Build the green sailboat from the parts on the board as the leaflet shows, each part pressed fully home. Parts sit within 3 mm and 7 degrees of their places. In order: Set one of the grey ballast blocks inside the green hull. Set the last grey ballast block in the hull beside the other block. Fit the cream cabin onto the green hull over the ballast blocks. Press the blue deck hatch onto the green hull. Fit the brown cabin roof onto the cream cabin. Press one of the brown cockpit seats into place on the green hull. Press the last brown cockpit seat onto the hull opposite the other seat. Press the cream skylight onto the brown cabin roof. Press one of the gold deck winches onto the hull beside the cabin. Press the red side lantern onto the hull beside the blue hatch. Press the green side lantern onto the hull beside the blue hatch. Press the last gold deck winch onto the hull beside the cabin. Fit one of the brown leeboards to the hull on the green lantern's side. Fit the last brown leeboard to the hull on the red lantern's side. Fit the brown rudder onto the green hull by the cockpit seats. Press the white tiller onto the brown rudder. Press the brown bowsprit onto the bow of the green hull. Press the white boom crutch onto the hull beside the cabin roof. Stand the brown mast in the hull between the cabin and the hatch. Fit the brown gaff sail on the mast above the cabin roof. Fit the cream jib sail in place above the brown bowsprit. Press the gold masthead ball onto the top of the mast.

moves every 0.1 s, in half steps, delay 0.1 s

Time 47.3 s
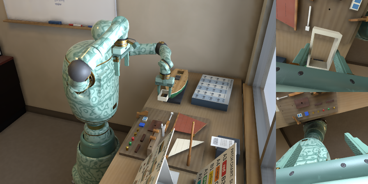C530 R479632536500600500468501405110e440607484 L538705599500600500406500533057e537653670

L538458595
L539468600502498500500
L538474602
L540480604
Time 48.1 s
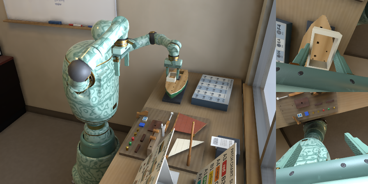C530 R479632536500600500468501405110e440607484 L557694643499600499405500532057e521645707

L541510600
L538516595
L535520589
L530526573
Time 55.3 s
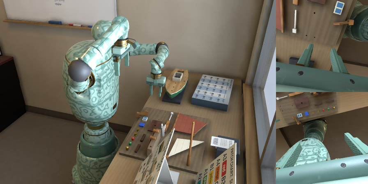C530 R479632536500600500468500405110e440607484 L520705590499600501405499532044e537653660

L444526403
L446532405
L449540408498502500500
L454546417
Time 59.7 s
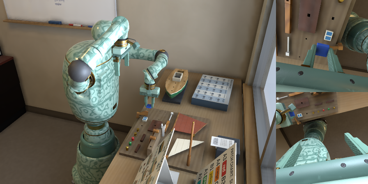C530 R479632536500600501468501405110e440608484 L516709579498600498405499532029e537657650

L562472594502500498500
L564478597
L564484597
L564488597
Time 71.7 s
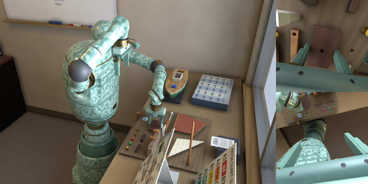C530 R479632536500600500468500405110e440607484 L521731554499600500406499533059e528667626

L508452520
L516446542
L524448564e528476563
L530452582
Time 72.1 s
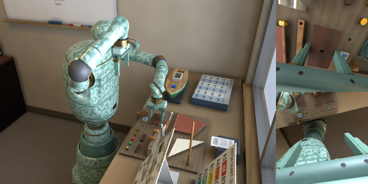C530 R479632536500600501468501405110e440607484 L524721562499600500406499533059e533662635

L536456593
L538458602
L540464606
L539468608
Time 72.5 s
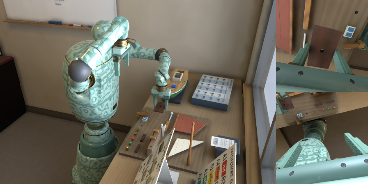C530 R479632536500600501468501405110e440608484 L531714579499600500406499533059e537657649

L540472606
L540474606502498500500
L542476606
L542478606
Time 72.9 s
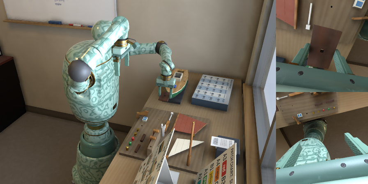C530 R479632536500600501468501405110e440608484 L541708603499600500405499532059e536651676

L541480608
L541482608
L541484608
L541484608
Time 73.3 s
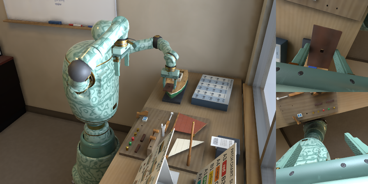C530 R479632536500600501468501405110e440608484 L550704625499600500405499532059e529648695

L541486608
L541488608
L541490608500498500500
L540492604
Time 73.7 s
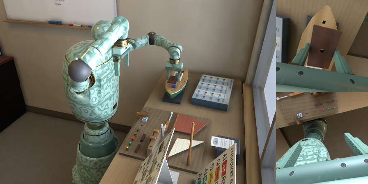C530 R479632536500600500468501405110e440608484 L559701648499600500405499532059e520647709

L538494595
L534498584
L528502573
L522506562
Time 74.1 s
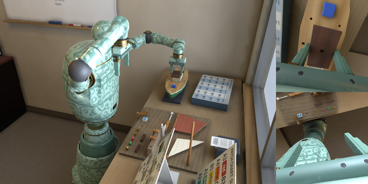C530 R479632536500600500468501405110e440608484 L567701666499600500405499532059e513647716

L517508548
L512512531
L509512518
L504508509
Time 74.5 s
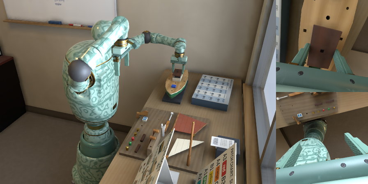C530 R479632536500600500468500405110e440607484 L570703673499600500405499532059e512648717

hold
hold
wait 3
L498500498
hold
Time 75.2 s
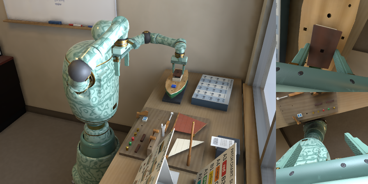C530 R479632536500600500468500405110e440607484 L570704673499600500405499531059e512648717

hold
L498498500
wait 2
L500504502
L500508502
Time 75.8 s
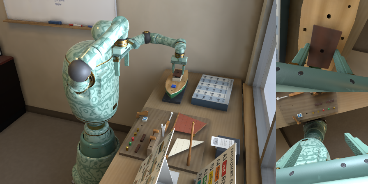C530 R479632536500600500468500405110e440607484 L570704673499600500405499531059e512649717

L500510502
L500510502
L500510500
L500510500
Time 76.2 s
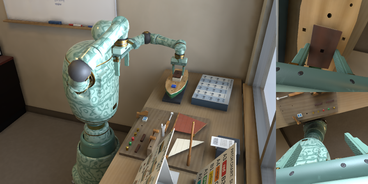C530 R479632536500600500468500405110e440607484 L570707674499600500405499531059e512649717

L500508500
L498506500502500498500
L498504500
hold
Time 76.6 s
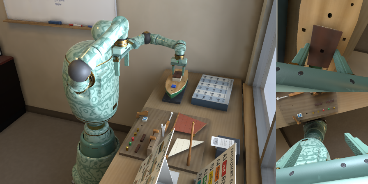C530 R479632536500600500468500405110e440607484 L570707674499600500405499531059e512650718

hold
L498498500
L498490500
L500486500
L500486500
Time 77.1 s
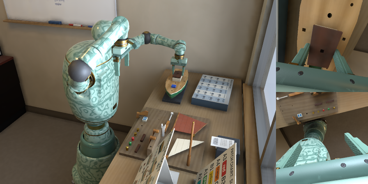C530 R479632536500600500468500405110e440608484 L570706674500600501405499531059e512649718

hold
hold
hold
L498500500502500500500
L500500502507500497500
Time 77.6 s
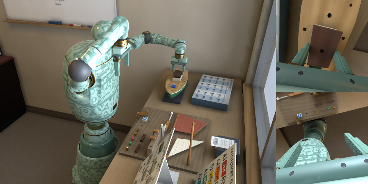C530 R479632536500600500468500405110e440607484 L570705674500600501405499531059e512649717

L500502502509500496500
L500506502
L498510500
L500510500
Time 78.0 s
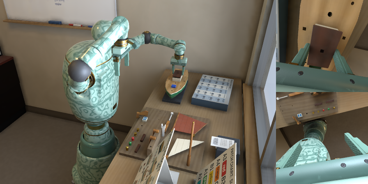C530 R479632536500600500468500405110e440607484 L570706674501600505405500531059e512649717

L500508500
hold
hold
hold
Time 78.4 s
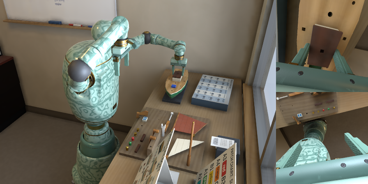C530 R479632536500600500468500405110e440607484 L570707674501600505405499531059e512649717

L500502500502500498500
L500502500504500499500
L500502500504500499500
hold
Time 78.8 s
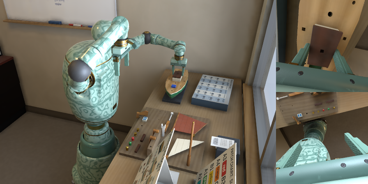C530 R479632536500600500468500405110e440607484 L570707674502600506405500532059e512649717

L500504500
hold
hold
L500496500
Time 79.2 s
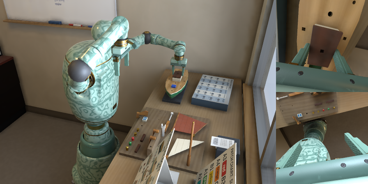C530 R479632536500600500468500405110e440607484 L570707674502600506405500532059e512649717

L500490500
L498486498
L498488500
hold
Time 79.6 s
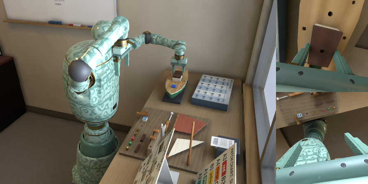C530 R479632536500600500468500405110e440607484 L570705674502600507405499532059e512648717

L500498500
hold
hold
hold
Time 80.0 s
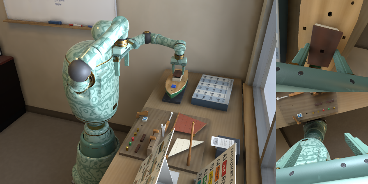C530 R479632536500600500468500405110e440607484 L570705674502600507405499532059e512648717

L500500502504500499500
L500502502506500499500
L500506500
L498510500
L498510500
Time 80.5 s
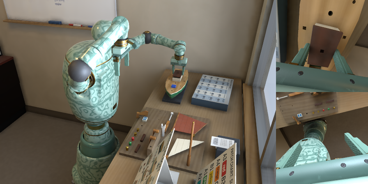C530 R479632536500600500468500405110e440607484 L570706674502599510405499532059e513648716

L500508500
L500508500
hold
hold
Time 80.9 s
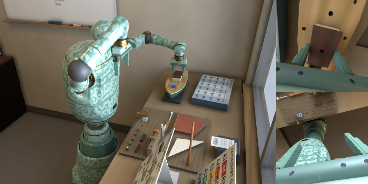C530 R479632536500600500468500405110e440607484 L570707674503599510405499532059e513649716

L500500502
L500494502
L500490500
L498488500
hold
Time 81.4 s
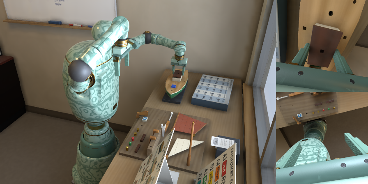C530 R479632536500600500468500405110e440607484 L570705674502600510405499532059e513648716

hold
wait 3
L498502500
L498504500
L500508502
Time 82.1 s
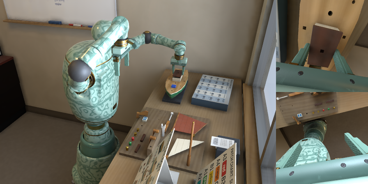C530 R479632536500600500468500405110e440607484 L570705674502600510405499532059e513648716

L500508502
L500510500
L498508500
L498504500
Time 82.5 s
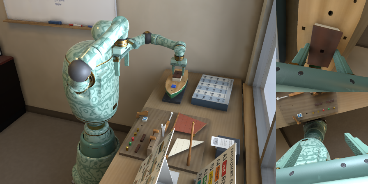C530 R479632536500600500468500405110e440607484 L570708674502600510405499532059e513649716

hold
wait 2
L500506500
L500510500
L500516500
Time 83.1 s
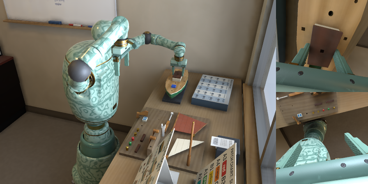C530 R479632536500600500468501405110e440607484 L570708674503599510405499531059e513649716

L498520500
hold
L500516500
L500508500
L498498500
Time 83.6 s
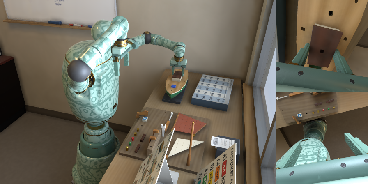C530 R479632536500600500468501405110e440608484 L570708674503599510405500531059e513649716

L498496500
hold
hold
L500496500500500502510
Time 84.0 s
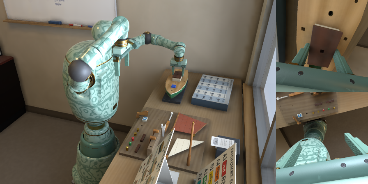C530 R479632536500600500468500405110e440607484 L570708674503599510405499531059e513649716

L500496500500500502508
L498498500
L498500500
hold
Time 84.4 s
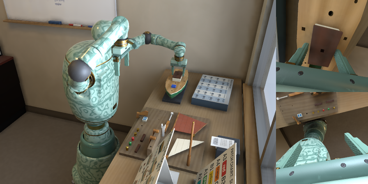C530 R479632536500600500468500405110e440607484 L570708674502599510405499531067e513649716

hold
L498486498
L497474493
L488468477
L478470457498500500500
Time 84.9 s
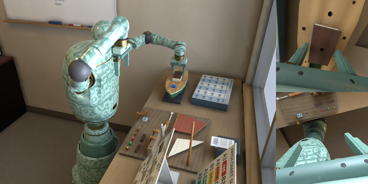C530 R479632536500600500468500405110e440607484 L570704673502600510405499531067e513648716

L467474432
L458480416498500502500
L452486406498502502500
L451490402498502502461
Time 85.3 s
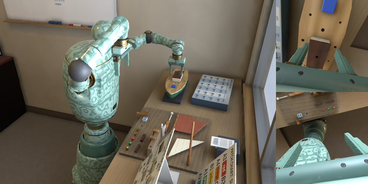C530 R479632536500600500468500405110e440607484 L562700658502600509405499531067e518646711

L449494400498500502500
L449498400496500501500
L447500397
L449502400496500501500
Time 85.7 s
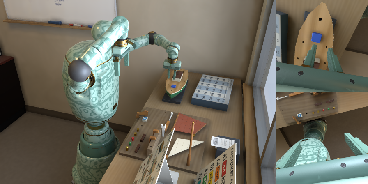C530 R479632536500600500468500405110e440607484 L551699638501600507405499532028e525646701

L447506399
L449508400498500502500
L451510400496500501500
L451514400
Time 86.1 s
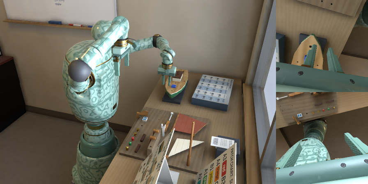C530 R479632536500600500468500405110e440607484 L542700619501600506405499532028e532647689

L451520402496502501500
L451522402
L455528409496500501500
L460532418
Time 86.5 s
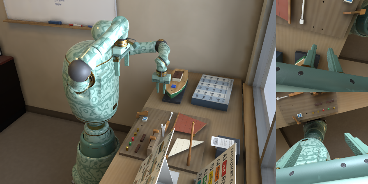C530 R479632536500600500468500405110e440607484 L531704599500600504406499533028e537650670

L466536436498500502500
L474538450
L484538470
L491534484
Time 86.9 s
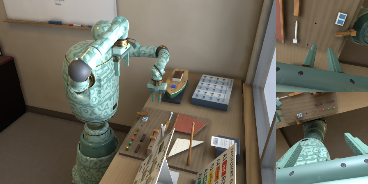C530 R479632536500600500468500405110e440607484 L523712584499600503405498532028e537657654

L497520495
hold
hold
hold
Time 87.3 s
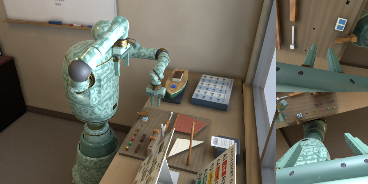C530 R479632536500600500468500405110e440607484 L522716583499600503405498532028e537659653

hold
hold
L500500502
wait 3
B500497500
B501488500
B501476500
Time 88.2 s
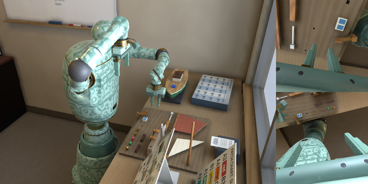C530 R479632536500600500468500405110e439607482 L522716582499600502405498533028e537659652

L497498495500500500500 B502464500
B502455500
L498500498 B502450500
B502448500
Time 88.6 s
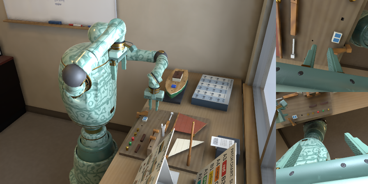C530 R475632523500600500468500405110e436607471 L519715570499600502405498533028e533659641

B502451500
B502458500
B502467500
B501479500
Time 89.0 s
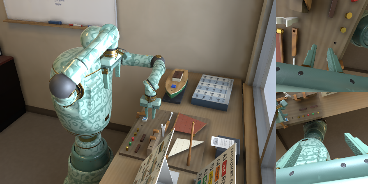C530 R469632501500600501468501405110e430608448 L513716548499600502405498533028e527659618

hold
hold
hold
hold
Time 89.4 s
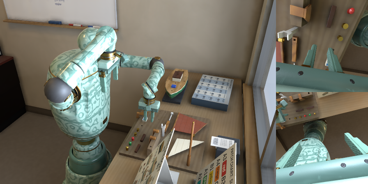C530 R468632499500600500468500405110e429607446 L512716545499600502405498532028e526659616

hold
hold
hold
L494496491
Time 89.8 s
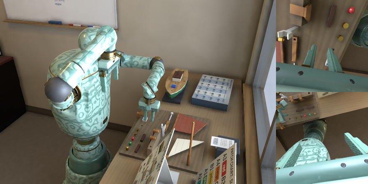C530 R468632499500600500468500405110e429607446 L512716545499600502405498533028e526659616

L487492475
L478492457
L472498445498500500500
L469514443
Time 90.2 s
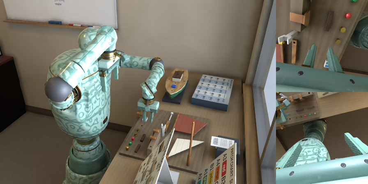C530 R468632499500600500468500405110e429607446 L509715541499600502405498532028e526658611

L470530445498500502500
L478542459
L486544477
L494538491
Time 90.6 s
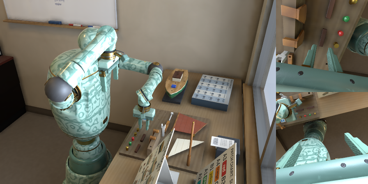C530 R468632499500600500468500405110e429607446 L503721529498600501405498532028e523664599

L496530497
L498516500498500500500
hold
hold
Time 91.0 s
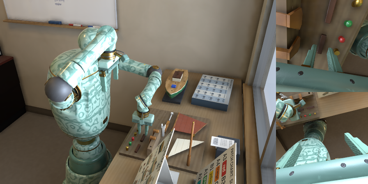C530 R468632499500600500468500405110e429607446 L502726528498600501405498533028e522666599

hold
L502510500
L502522498
L500530500
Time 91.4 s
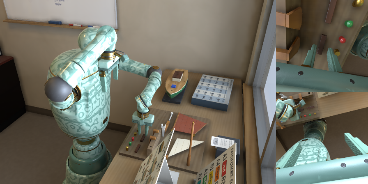C530 R468632499500600500468500405110e429607446 L503729528498600501405498532028e522668599

L500528500
L500524502
L500514500
L500506500
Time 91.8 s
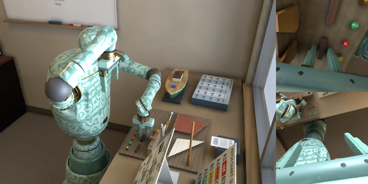C530 R468632499500600500468500405110e429607446 L503734528498600500405498532028e521671599

hold
hold
L498500500500502500472
hold
